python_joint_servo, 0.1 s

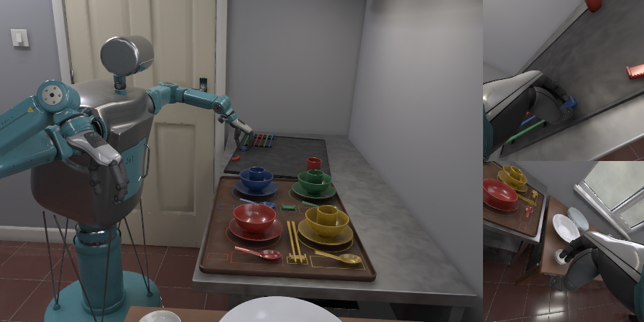R joints 121 115 -63 136 91 -94 38, 331 -466 202, 0 0 -100, 94 -34 0, 48, tips 15 15 124, 21 78 126, 4 78 125. L joints 111 99 -101 117 65 -54 37, 475 491 23, 0 0 -100, -98 -19 0, 14, tips 15 -34 124, 21 -63 125, 4 -64 125. Torso joints 157. Base. Camera 731 -1157 553, -15 93 -34, 98 17 3
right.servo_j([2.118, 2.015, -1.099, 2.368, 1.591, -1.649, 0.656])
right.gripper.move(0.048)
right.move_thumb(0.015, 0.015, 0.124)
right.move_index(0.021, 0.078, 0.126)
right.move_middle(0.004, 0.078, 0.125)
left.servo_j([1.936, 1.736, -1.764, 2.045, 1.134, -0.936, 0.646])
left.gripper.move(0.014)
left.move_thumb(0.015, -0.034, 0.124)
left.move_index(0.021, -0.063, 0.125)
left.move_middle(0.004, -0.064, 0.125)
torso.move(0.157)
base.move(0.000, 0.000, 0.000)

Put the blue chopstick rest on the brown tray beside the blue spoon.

right.move_middle(0.004, 0.079, 0.125)
left.servo_j([1.949, 1.740, -1.729, 2.050, 1.164, -0.976, 0.627])
left.gripper.move(0.000)
left.move_thumb(0.016, -0.041, 0.122)
left.move_index(0.021, -0.057, 0.123)
left.move_middle(0.004, -0.061, 0.124)
